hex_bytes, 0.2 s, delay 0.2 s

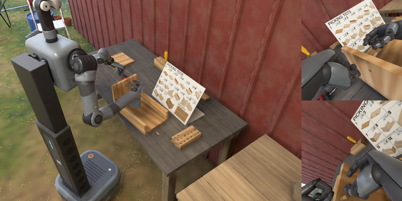R -150 1060 1418, -61 -1 79, 77 22 60, 7, tips 16 29 124, 25 63 125, 6 44 75, -13 40 66. L -240 1071 1496, 6 97 -25, -97 0 -24, 0, tips 38 -63 102, 25 -43 64, 6 -40 65, -13 -37 59. Base. Camera 2048, -1 66 76, 100 1 0

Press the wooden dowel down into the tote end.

80180081580F7F8805EC88008008008008008008008008008008008008868258558018027EFFFF800800800800800800800800800800800800800800800
